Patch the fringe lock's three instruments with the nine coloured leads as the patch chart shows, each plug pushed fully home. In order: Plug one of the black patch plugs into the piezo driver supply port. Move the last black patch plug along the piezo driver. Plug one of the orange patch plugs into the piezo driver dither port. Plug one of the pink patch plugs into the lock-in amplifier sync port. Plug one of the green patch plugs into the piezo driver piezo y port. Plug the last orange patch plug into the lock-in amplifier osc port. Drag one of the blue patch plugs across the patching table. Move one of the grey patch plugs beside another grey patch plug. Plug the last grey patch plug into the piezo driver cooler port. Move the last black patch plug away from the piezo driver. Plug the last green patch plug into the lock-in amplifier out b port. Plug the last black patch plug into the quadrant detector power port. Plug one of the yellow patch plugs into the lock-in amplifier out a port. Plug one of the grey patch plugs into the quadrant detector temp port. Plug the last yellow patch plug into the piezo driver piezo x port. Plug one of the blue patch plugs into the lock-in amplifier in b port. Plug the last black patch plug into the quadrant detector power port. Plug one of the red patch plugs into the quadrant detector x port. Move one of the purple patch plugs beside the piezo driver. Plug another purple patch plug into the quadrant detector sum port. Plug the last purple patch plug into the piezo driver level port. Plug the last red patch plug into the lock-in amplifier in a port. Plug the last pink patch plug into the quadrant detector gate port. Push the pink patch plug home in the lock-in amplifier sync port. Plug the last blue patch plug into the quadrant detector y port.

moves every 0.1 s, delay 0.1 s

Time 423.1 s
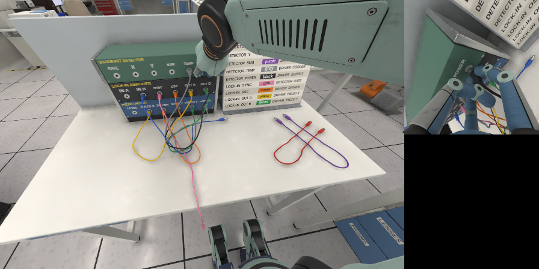C549 R503551367490565575509576436020t500528602i512507646m490505643e553508246 E491549

hold
R500501507
hold
hold
hold
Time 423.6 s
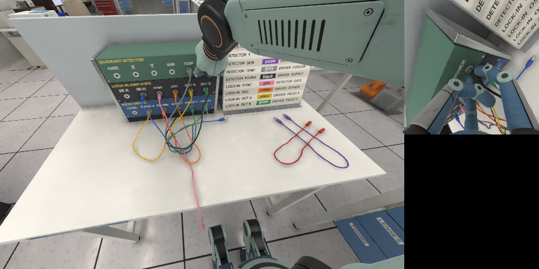C549 R503551368490565575509576436019t500528602i512507646m490504643e553508246 E491549

hold
Rt500500498i502501499m498502498
Rt500500499i507504500m492504499
Ri508505499
Rt500500501i508505500m492504498
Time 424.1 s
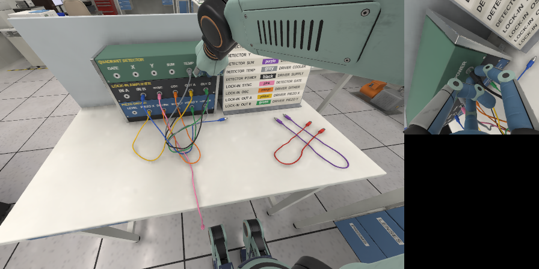C549 R503551369490565576509576436025t500528601i515508645m486506642e553508246 E491549

Rt500500502i501501501m495504501
Ri497498501m500502503
Rt500500501i495497501m506498502
Rm506497502
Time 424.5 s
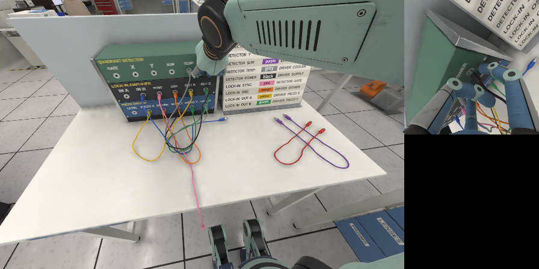C549 R503551369490565576509576436031t500528603i518510646m481510643e553508246 E491549

Rm503499503
hold
hold
R501489492
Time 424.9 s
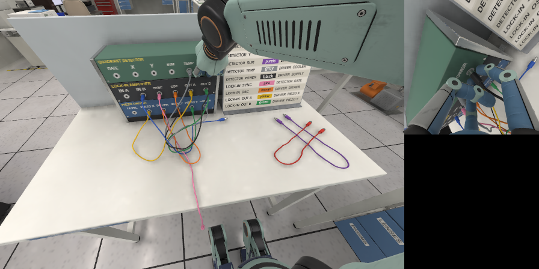C549 R503551369490565576509576436027t500528603i515509646m484509646e553508246 E491549

R504479483
R513479472500503500500
R524488467499507500500
R538503473499512499500
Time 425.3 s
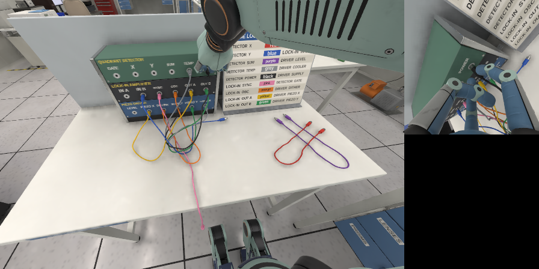C549 R507544360493565576507576436026t500528603i515509646m485509647e559507237 E491549

R548518483499517498500
R552526490499518499500
R552527491499518499500
R553528491500519499500
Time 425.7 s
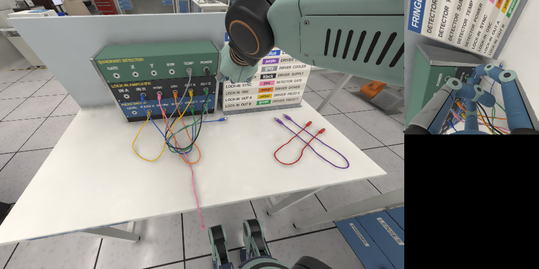C549 R528551353511565575492576435026t500528603i515509646m485509647e561507227 E491549

R554528492500519498500
R555528492500518499500
R553528491500517499500
R554529491500518499500
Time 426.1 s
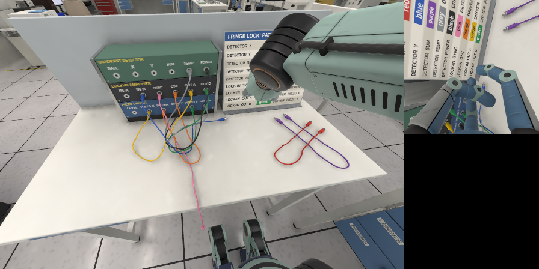C549 R552563349530565570476576440026t500528603i515509646m485509647e557507223 E491549

R553528492500517499500
R554528492500517499500
R554528492500517500500
R554528492500517500500
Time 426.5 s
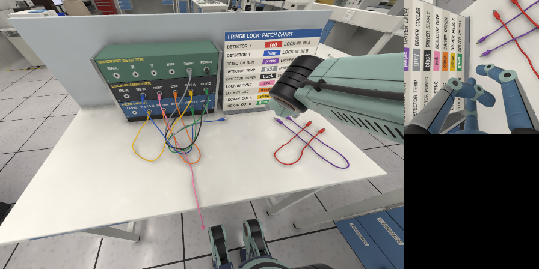C549 R575575345547564561463577448026t500528603i515509646m485509647e550507225 E491549

R554528492500517500500
R553527492501516500500
R551526492501515500500
R543522493500512501500
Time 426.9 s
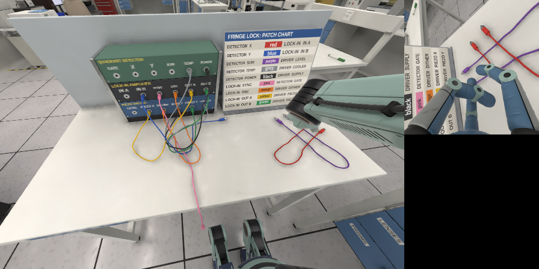C549 R601588340560564547450577460026t500528603i515509646m485509647e546507236 E491549

R531516496500509501500
R517509498500506500500
R506503499
R501500499
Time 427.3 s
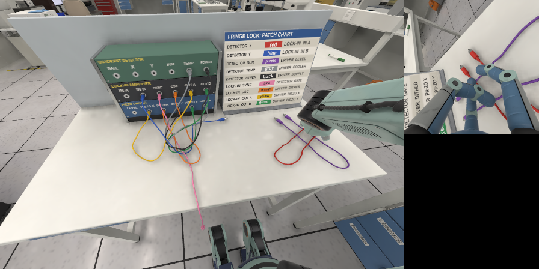C549 R609592339563565542446576464026t500528603i515509646m485509647e546507241 E491549

hold
R501501501
R509505503
R518509506
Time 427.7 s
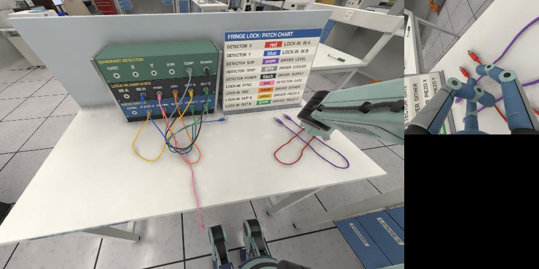C549 R610593339564565542446576464026t500528603i515509646m485509647e546508243 E491549

R523513508500500499500
R523515508
R515516506
R507515503501500500500
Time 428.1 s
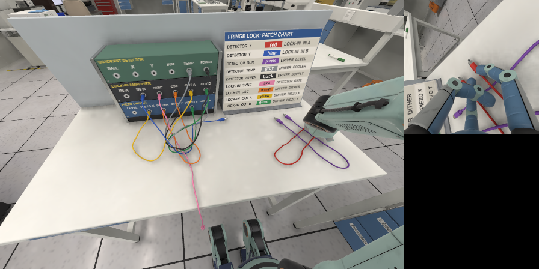C549 R620599342564564542446576464026t500528603i515509646m485509647e549509252 E491549

R502510501
Ri500502502m500503501
Ri501507503m500507502
Ri501510504m499511503
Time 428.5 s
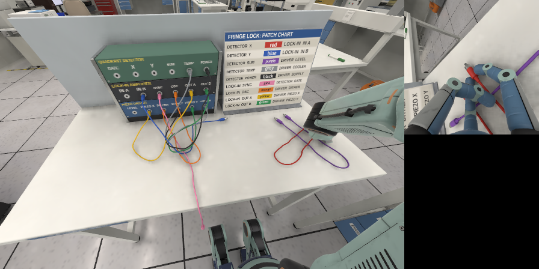C549 R620601343564564542446577465023t500528603i514505645m485505645e550509254 E491549

Ri502514505m499515504
Ri503518504m498518504
Ri504520503m497519503
hold
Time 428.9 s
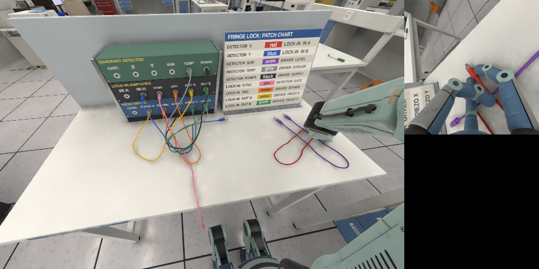C549 R621601343565564542447577466024t500528603i514507647m486507647e550509253 E491549

Rt500500499i487493494m512493496
Ri484490491m516490491
Ri484491491
Ri487497493m513497492
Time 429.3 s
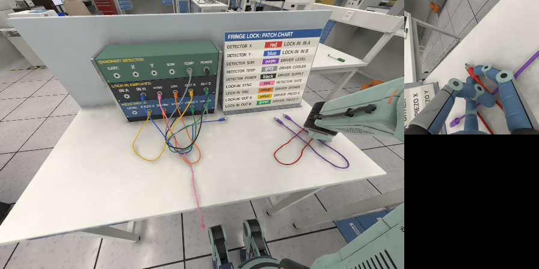C549 R620602343564564542446577465019t500528602i511501645m488501645e550510254 E491549

Rt500500501m513500494
Ri487499494
Ri487498494
Rt500500499i487497493
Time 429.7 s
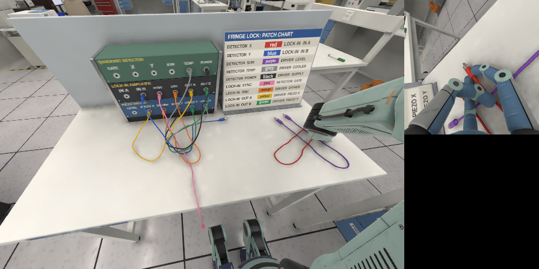C549 R621602343564564542446577465019t500528602i511501645m488501645e550510254 E491549

Rt500499498m512501495
Ri486496493
hold
hold
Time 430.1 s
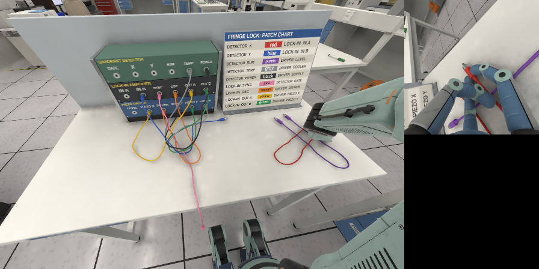C549 R621602343564564542446577465018t500528601i511499644m488502645e550510254 E491549

Ri493504500m508501499
Rt500501501i480500489m518496489
Rt500501502
Ri480498488
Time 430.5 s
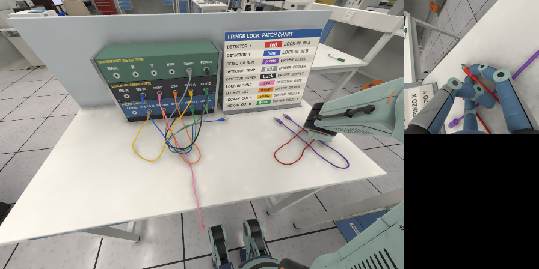C549 R620602343564564542446577465018t500528601i510498644m488502645e550510254 E491549

Rm519496489
Rt500500498i483500491
hold
hold
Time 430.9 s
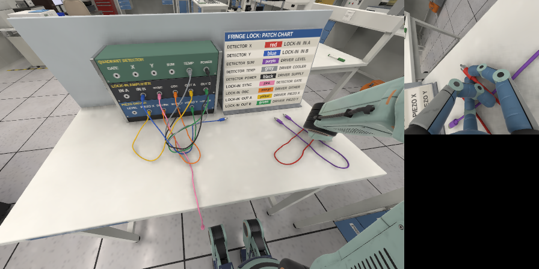C549 R620602343564564542446577465018t500528601i509497642m487502645e550510254 E491549

hold
hold
hold
R500498500
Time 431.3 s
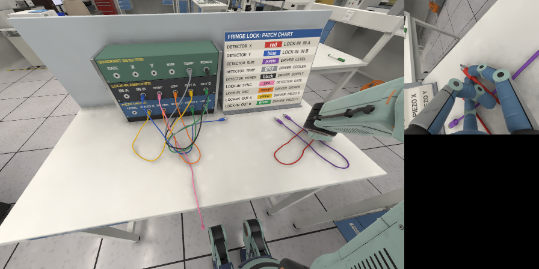C549 R620602343564564542446577465018t500528600i509497642m487502645e550510254 E491549

R500495500
R500493500
R500492500
R499489500
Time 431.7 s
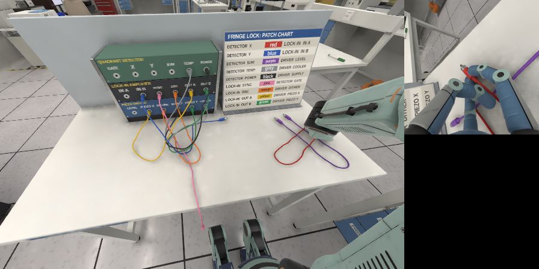C549 R620600343564564542446577465018t500528600i509497642m488502645e549509252 E491549

R497484499
R489471497499497499500
R478458495499494499500
R467455492499492500500
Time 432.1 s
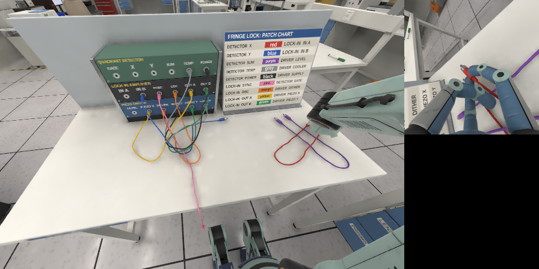C549 R615587342563564545449577462018t500528600i509496642m488503645e545508242 E491549

R459458491498490500500
R455461490498489499500
R453463490499489499500
R451466490499489500500
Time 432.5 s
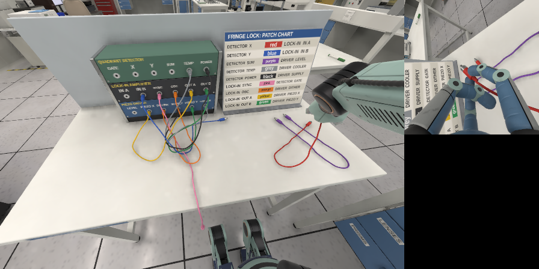C549 R599572339557564551455577455018t500528600i509496642m488503645e543507223 E491549

R448470490499489500500
R446475491499489500500
R445480491499489500500
R443483491499489500500
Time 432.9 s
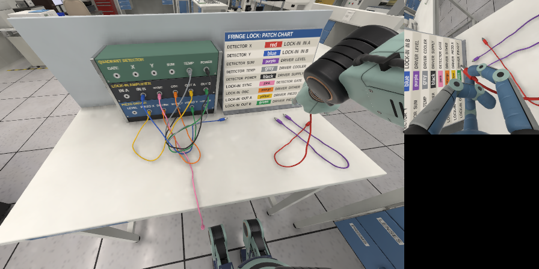C549 R576559335549564559464577447018t500528600i509496642m488503645e555508210 E491549

R442484491499489501500
R442485492499489501500
R442485492500489501500
R442485492500489500500
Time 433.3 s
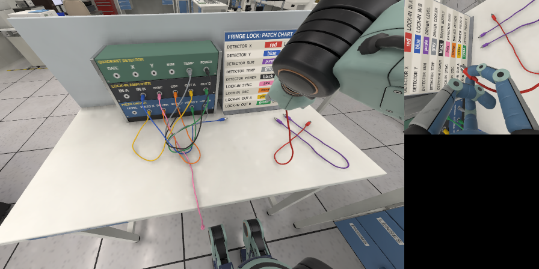C549 R551552330539564566473576441018t500528600i509496642m488503645e573510216 E491549

R441486493500489500500
R441488495500489501500
R440490496500489501500
R438493498500489501500
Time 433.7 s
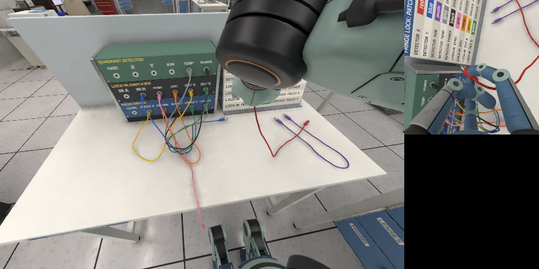C549 R525546327527565571483576438018t500528600i509496642m488503645e578510233 E491549

R438497500500490501500
R437499502501490501500
R438500503501489501500
R438500503500489502500
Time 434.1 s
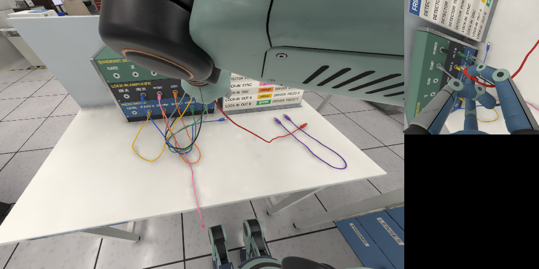C549 R499545327516565575492576436018t500528600i509496641m488504645e566509245 E491549

R438500503500489502500
R439502506501489502500
R440503509501489502500
R441504516501489502500
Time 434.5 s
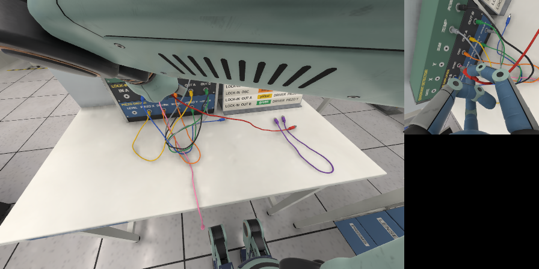C549 R472545329503565576501576435018t500528600i508495641m489505645e550509252 E491549

R443505523501490502500
R450508530501491501500
R461511535501492501500
R475512534
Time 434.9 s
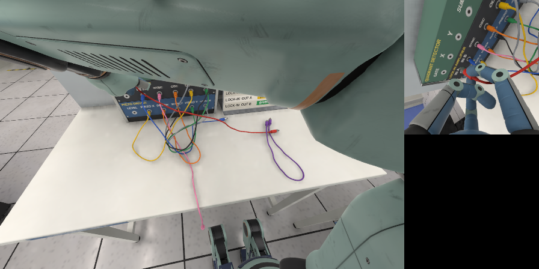C549 R450548339492565575509576435018t500528600i508494641m489505645e533513258 E491549

R488510527
R495506515501499501500
hold
hold
